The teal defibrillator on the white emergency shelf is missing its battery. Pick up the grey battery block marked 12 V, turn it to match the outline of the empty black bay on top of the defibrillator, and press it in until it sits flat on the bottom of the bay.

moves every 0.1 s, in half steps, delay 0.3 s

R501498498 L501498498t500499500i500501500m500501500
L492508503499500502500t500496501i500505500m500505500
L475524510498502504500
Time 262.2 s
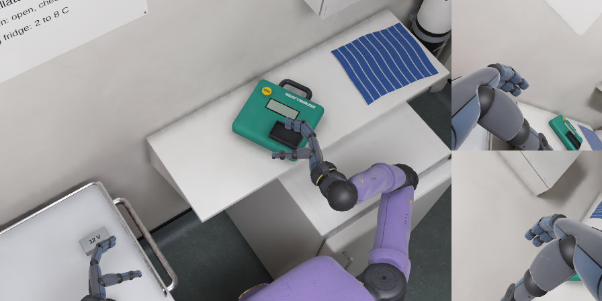C562 R545836435408514536537508592083t517489604i526592607m507592607e626876426 L451858365574525562565498424083t517511604i526408607m507408607e434914282

L458544518497502507500t500493501i500505500m500505500
L446558525494502508500i500505500m500505500
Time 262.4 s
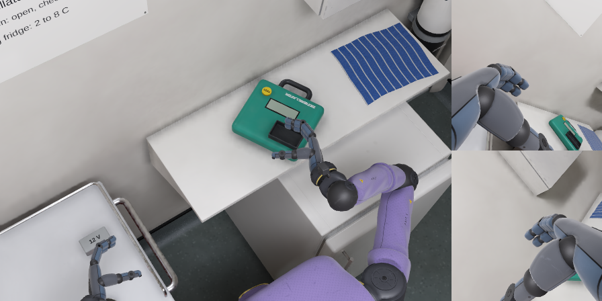C562 R545836435408514536537508592083t517489604i526592607m507592607e626876426 L451859366574525562565498424083t517510604i526409607m507409607e434914282

L438564528493502510500t500493501m500502500
L434570531495502511500t500482501i500512500m500506500
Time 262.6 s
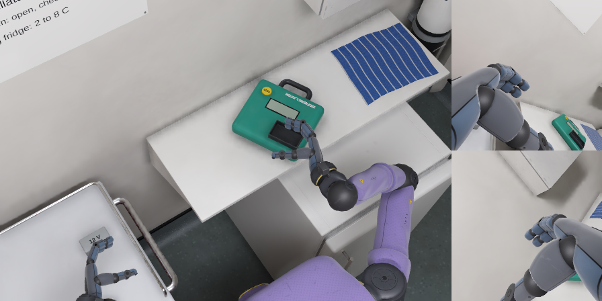C562 R545836435408514536537508592083t517489604i526592607m507592607e626876426 L447862367574527561564499423079t517507605i526412607m507412607e434915282

L432570532494502513500t500493501i500505500m500503500
L432570532492502512500t500505499i500499500m500499500
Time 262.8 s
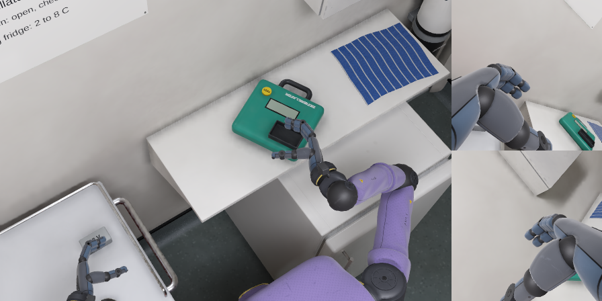C562 R545836435408514536537508592083t517489604i526592607m507592607e626876426 L440869370574531560563499423072t517503606i526415607m507415607e435916281

L432570532492502512500t500510499i500497500m500497500
L434570531492502512500
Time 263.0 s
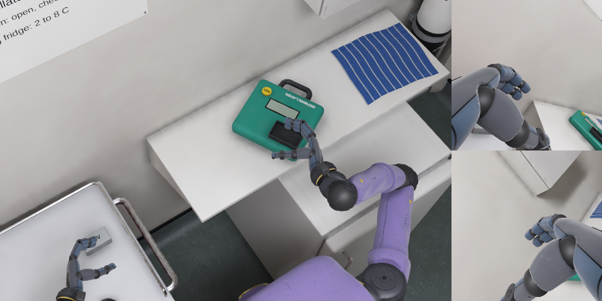C562 R545836435408514536537508592083t517489604i526592607m507592607e626876426 L433877374573535559563500422059t517494607i526419607m507419607e436917281

L433570530494502513500i500499500
L432570532495502511500
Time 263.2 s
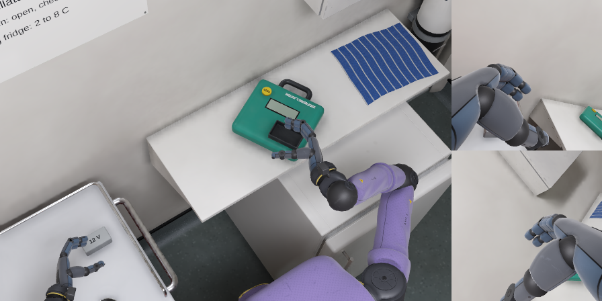C562 R545836435408514536537508592083t517489604i526592607m507592607e626876426 L425885377572540557562500421064t517498606i526419607m507419607e436917282

L432570532493502510500
L433570530492502512500
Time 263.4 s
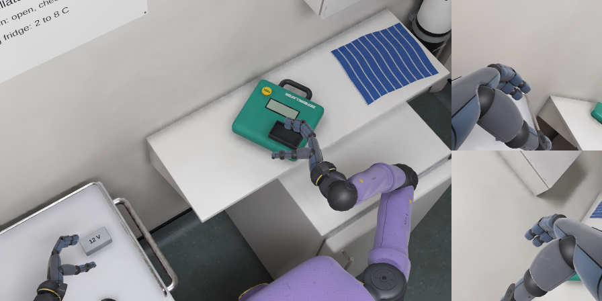C562 R545836435408514536537508592083t517489604i526592607m507592607e626876426 L420891380572543555561500421068t517501606i526418607m507418607e436916285

L437572530492502512500
L445572531492502512500
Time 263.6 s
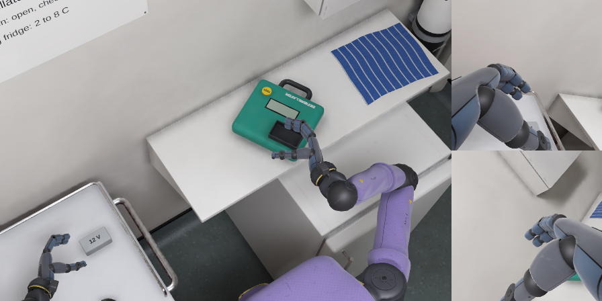C562 R545836435408514536537508592083t517489604i526592607m507592607e626876426 L410901384570547553560501420069t517502606i526417607m507417607e435915289

L464570529495502511500
L487568527497500507500
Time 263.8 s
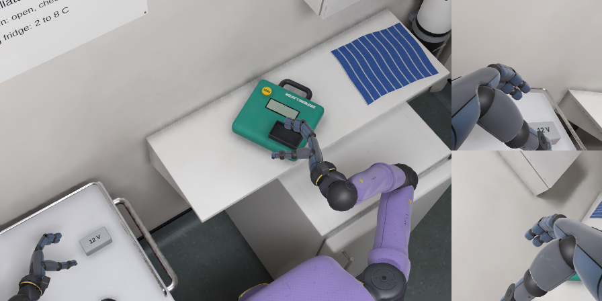C562 R545836435408514536537508592083t517489604i526592607m507592607e626876426 L402909388569552551559501419069t517502606i526417607m507417607e434913294

L508560521498500504500
L521550517
